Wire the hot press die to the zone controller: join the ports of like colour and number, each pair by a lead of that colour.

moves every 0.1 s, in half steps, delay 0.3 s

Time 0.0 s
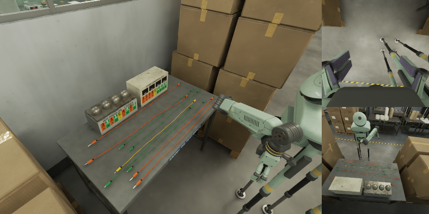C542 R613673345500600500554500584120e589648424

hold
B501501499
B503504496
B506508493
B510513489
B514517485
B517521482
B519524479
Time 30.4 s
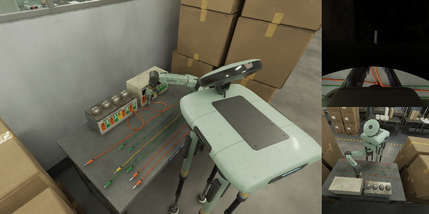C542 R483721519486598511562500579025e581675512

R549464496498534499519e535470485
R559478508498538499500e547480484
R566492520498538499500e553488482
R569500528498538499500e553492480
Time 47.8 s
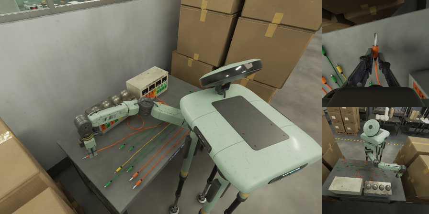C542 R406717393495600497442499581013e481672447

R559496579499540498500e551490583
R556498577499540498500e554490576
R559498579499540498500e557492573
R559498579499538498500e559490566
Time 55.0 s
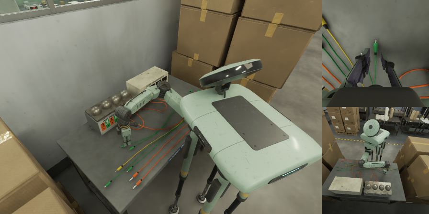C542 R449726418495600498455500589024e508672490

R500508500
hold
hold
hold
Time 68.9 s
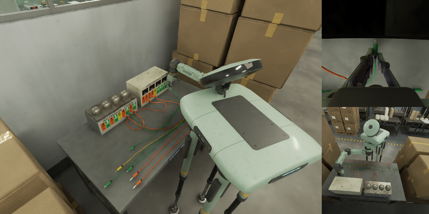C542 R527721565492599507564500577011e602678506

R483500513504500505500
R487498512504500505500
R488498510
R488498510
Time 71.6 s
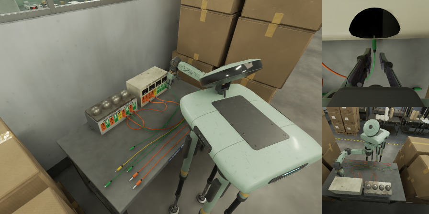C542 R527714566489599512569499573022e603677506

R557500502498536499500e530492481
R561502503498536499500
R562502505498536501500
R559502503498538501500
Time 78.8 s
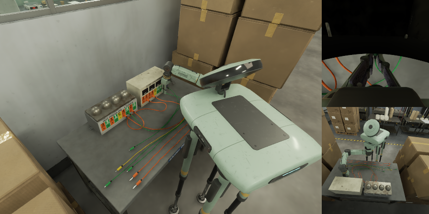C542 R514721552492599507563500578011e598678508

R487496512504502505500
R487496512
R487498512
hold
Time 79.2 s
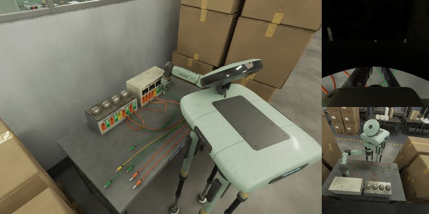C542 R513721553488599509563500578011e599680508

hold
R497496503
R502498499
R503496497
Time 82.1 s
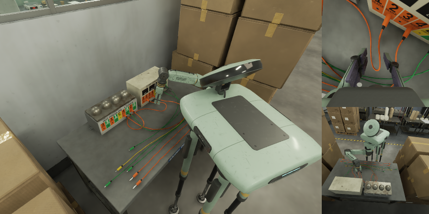C542 R499711506487599504523499597044e596674508

R456502392499468498500e422484511
R458500392498468499500
R458500392499468496500
R456502392499468496500
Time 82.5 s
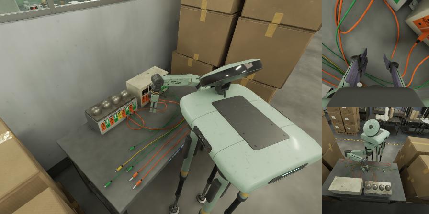C542 R490711483489599501500499600044e582671511

R456502392499468498500e397482491
R456500392499466498500e395480483
R456500392499468498500e393480475
R456502392499468498500e390484468
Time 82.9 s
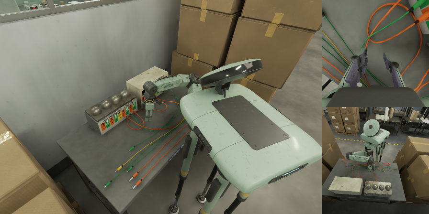C542 R481712460491600498477499597044e563668511

R456502392499468498500e390486459
R456504394499468498500e394490452
R456512394500468500500
R463524409500474500500
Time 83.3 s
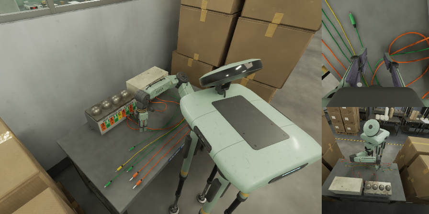C542 R472712437494600497454500589044e539663506

R476534438500482500500
R487534470500492500500
R495520491
hold
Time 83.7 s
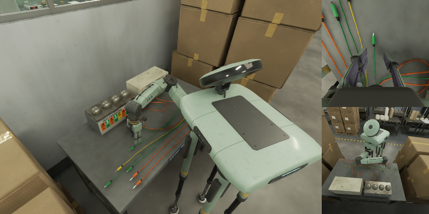C542 R464715416496600497437500577044e518662494

hold
R499510502498500501479
R496524501
R494544502500498500500e494516502
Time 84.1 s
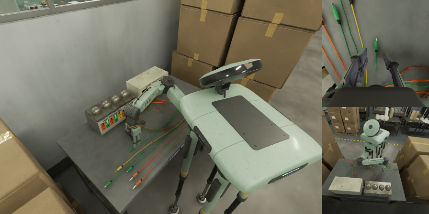C542 R463719414496600497435500576044e513664492

R494556500e492518500
R496548501
R498534501500500500475
R500518500
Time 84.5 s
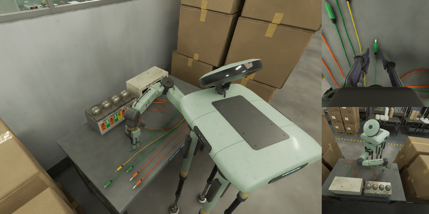C542 R462726414496600497434500575029e513666493

hold
R498502501
hold
hold
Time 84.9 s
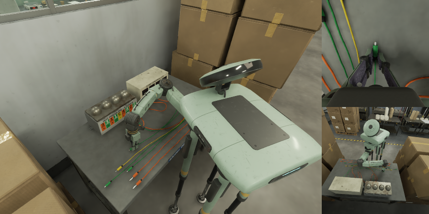C542 R462732414496600497434500575012e512670493

R500484500
R501462502500504500500
R501436510500514500500e516464499
R504424520500526500500e526456503
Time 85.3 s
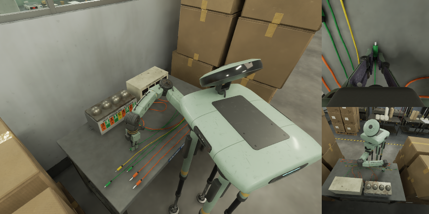C542 R462732414496600497434500575011e512670493

R506440540500532500500e537466514
R507464558500536500500e549480525
R507482573500538500500e557490531
R508490577500538500500e559492531
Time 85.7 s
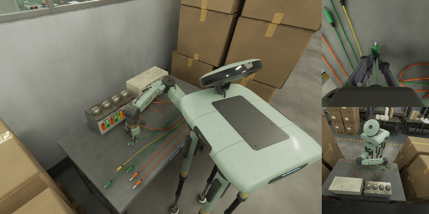C542 R462718417495600497444500583011e515664493

R510492576500536500500e558494527
R510494576500538500500e557496525
R508496577502538499500e554496522
R508498577502538499500e553494518
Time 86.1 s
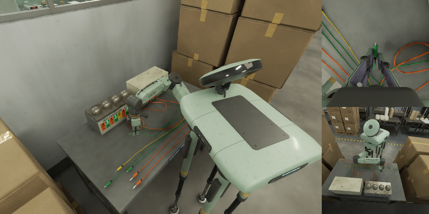C542 R464715432494600498469500595011e526661499

R508500577500536500500e553496516
R508500577500536500500
R508500577500536500500
R508502577502536499500
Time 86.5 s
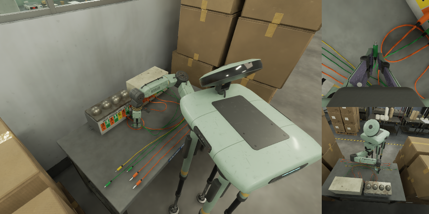C542 R466714448494600500496500600011e538660504

R508502577502538499500e542496507
R508502577500538500500e541494505
R507502575500536500500e535498504
R504506578500536500500e528500504
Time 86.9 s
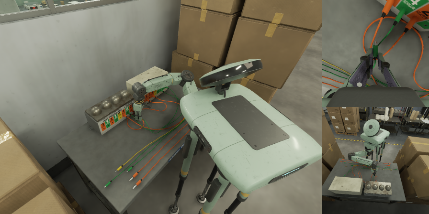C542 R467714465494600501523500597011e548660507

R494516573502536499500e516504504
R485524571502536499500e505506503
R479528550500526500500e490512503
R478526531500518500500e486510502
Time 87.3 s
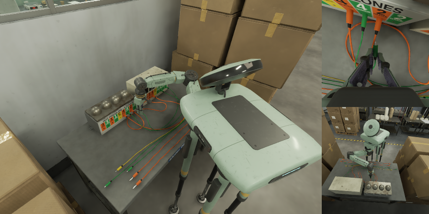C542 R468715481495600502549500587011e556660508

R486518515
hold
hold
hold
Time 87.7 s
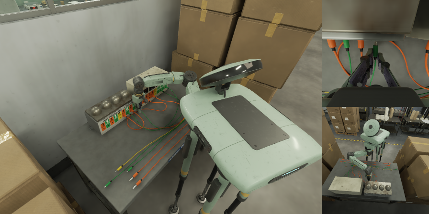C542 R464721491496600503564500577011e555662509

hold
hold
R499500498
R498500499
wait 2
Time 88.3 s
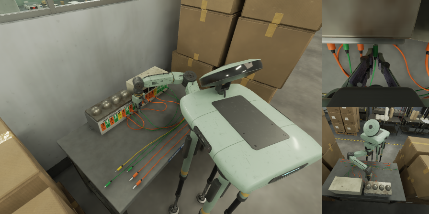C542 R464721491496600503563500577011e554662509

hold
R497500503
R493500506
R487500512
R482500516
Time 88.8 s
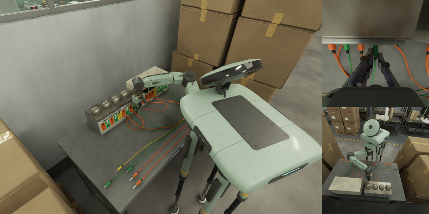C542 R463721491496600503563500577011e554662509

R484500515
R487500512
R487500512
R488500510
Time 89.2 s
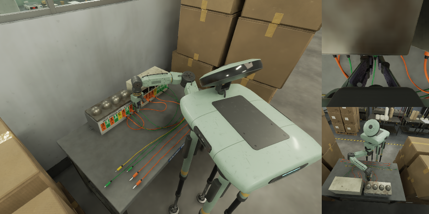C542 R461721493497600503563500577011e552663509

R490500509
hold
hold
R497500503
R502500499
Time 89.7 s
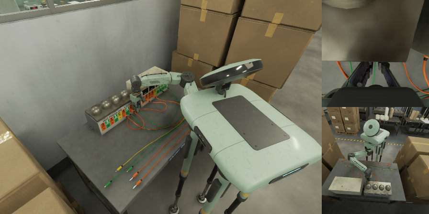C542 R460721494497600502563500578011e550664509

R503500497
hold
hold
R500500500
hold
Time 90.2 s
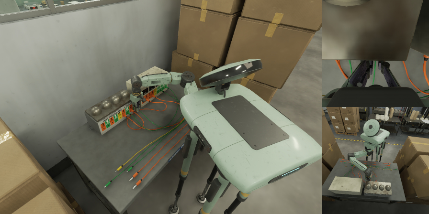C542 R460721494496600503563500577011e551664509

hold
hold
R502500499500500500512
hold
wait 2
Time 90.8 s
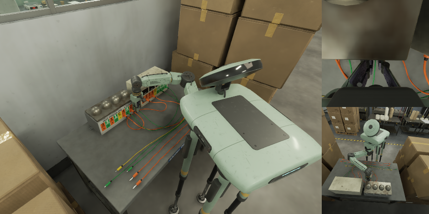C542 R460721494496600503563500577011e551664509

R500492500
R503472497
R521456494500504500500
R557454496500514500500
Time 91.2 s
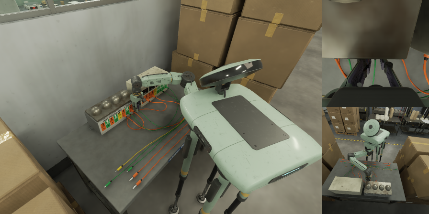C542 R460721494496600503563500577023e552664509

R587464506500524500521
R604482521500532500500
R610494532500538500500
R609500537500540500500
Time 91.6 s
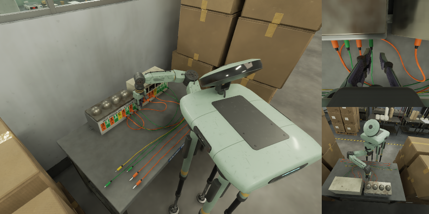C542 R468712493496600504568500573023e557660508

R611502538502540499500
R611504538502540499500e610498472
R609502537500540500500e606498463
R609502537499540498500e600500458
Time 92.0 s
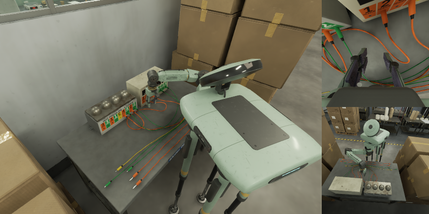C542 R491711500496600506586500552044e580659508

R611502538499540498500e597504453
R609500539502538499500e591504448
R609502539502540499500e587506443
R611502538501540498500e581508441
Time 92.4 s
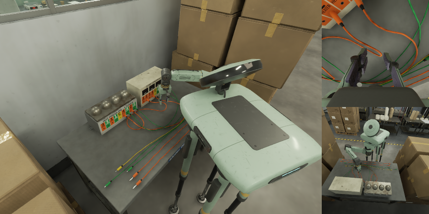C542 R514711508498600507597500525044e603660500

R609502537499540498500e572508439
R609500537501540498500e564508440
R609500537502538499500e557510439
R609500539502538499500e553508439
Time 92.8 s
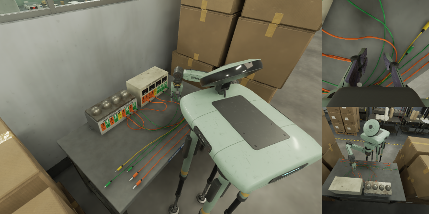C542 R538712516500600509600500496044e622661489

R611506538501540498500e545506441
R607514537501540498500e537510449
R591524534501532498500e530514460
R561534524501520498500e520514475
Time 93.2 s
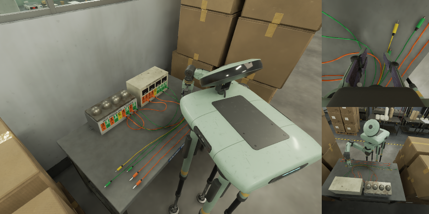C542 R561712525502600509595501468044e635664476

R531534512499510498500
R509520503500504500500
R501506502
hold
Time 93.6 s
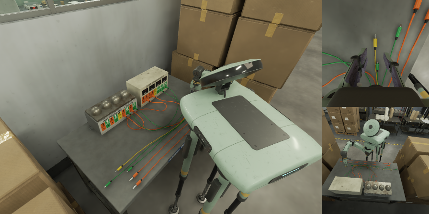C542 R577718531505599509586500449044e642667467

hold
hold
R498510501500500500479
R499524502
R500544506
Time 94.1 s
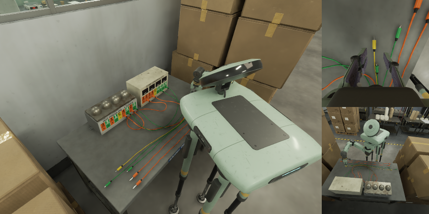C542 R578719531505599509586500448044e643668467

R500556506
R499548504
R499532502502500499477e501510502
R501516502
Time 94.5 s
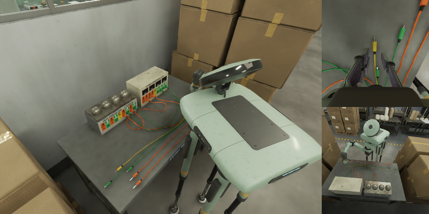C542 R578726532505600508586500448027e643670468

R501508502500500500500
hold
hold
hold
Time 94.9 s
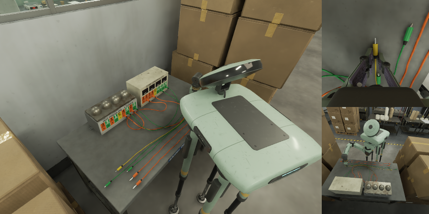C542 R578732532505599509586500448012e643674468

R499484498500498500500
R498462499500496500500
R490438501500486500500
R481428506500474500500e484468511
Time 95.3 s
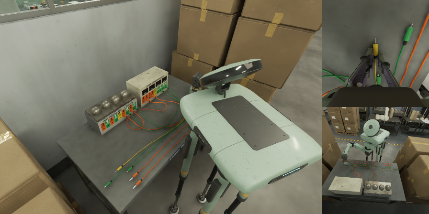C542 R578731532505599509586500449011e643674468

R462444513500468500500e475474528
R445466520500464500500e469486543
R432484524500462500500e463496552
R430492525500464500500e459498554
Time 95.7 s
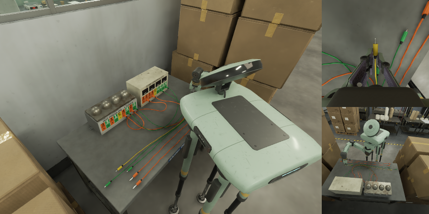C542 R575719533504599510592500461011e642669469

R428494523500462500500
R429494521500462500500
R429494515501464502500
R428496509501462502500
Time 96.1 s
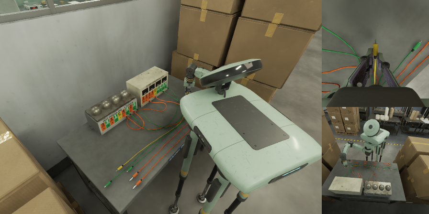C542 R560715538502599510599500487011e634667479

R428496504502462499500e457498538
R429498500502464499500e460494533
R427498494500462500500
R430498489501462502500
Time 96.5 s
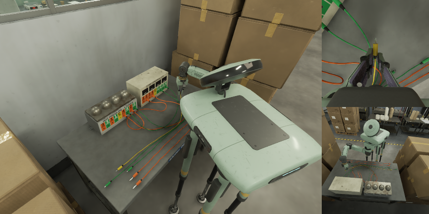C542 R545714541499600510599500514011e625669489

R429500485501462502500
R430500481500464500500e458500527
R429504479500464500500e452502529
R429506479500464500500e455504526
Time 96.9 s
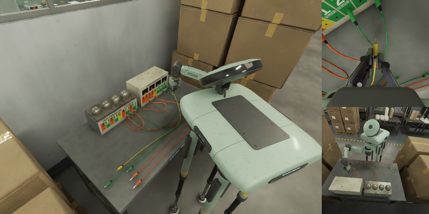C542 R530714539496599510591500541011e615669497

R428516488501462502500
R430524498500464500500
R447530509500472500500
R465528516501482502500
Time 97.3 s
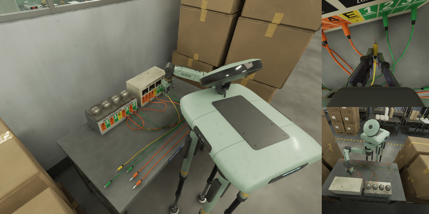C542 R515715535494599508577499564011e605669503

R483516511501492502500
hold
hold
hold
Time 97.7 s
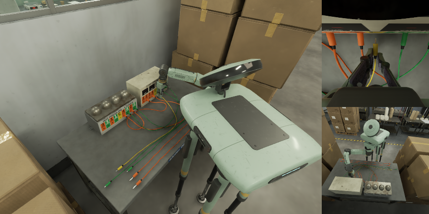C542 R505720537492599506564500577011e596673508

hold
R497500503
R492500509
R484500515504500505500
R478502519507500508500e498500501
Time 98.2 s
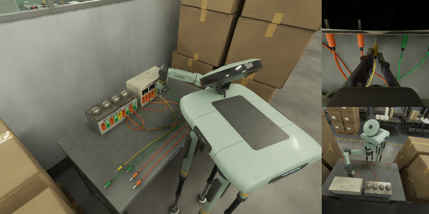C542 R505721537492599507564500577011e595674508

R480500516509500508500
R487500512506500507500
R487498512
R489498512
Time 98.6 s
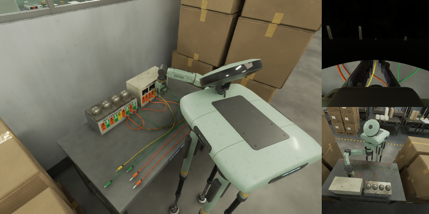C542 R502721539489599508564500577011e594674509

hold
hold
R497500505
R502500499
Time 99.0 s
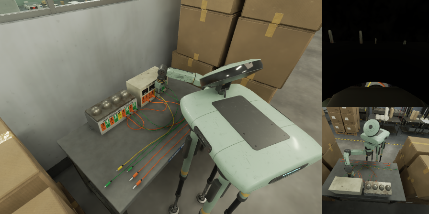C542 R501721540488599509563500577011e593674509

hold
R502498499
hold
hold
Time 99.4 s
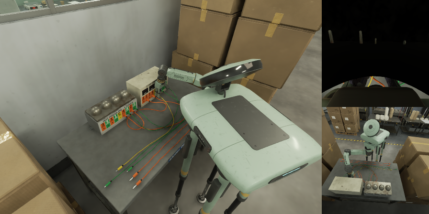C542 R501721540487599511563500577011e594675509

R502498499500500500511
hold
hold
hold
hold
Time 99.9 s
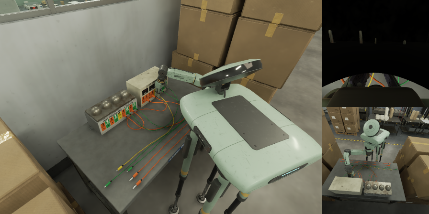C542 R501721540487599511563500577014e594675508

hold
R501490498
R507470494500498500500
R508456477500488500500
R507454446499474498500
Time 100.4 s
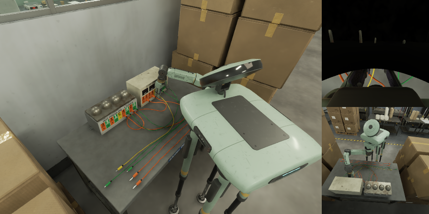C542 R501721540487599511563500577022e595675508

R495468418499468496522e508482493
R477484400499470498500e493482498
R465496394498472499500e480488504
R462502390497472497500
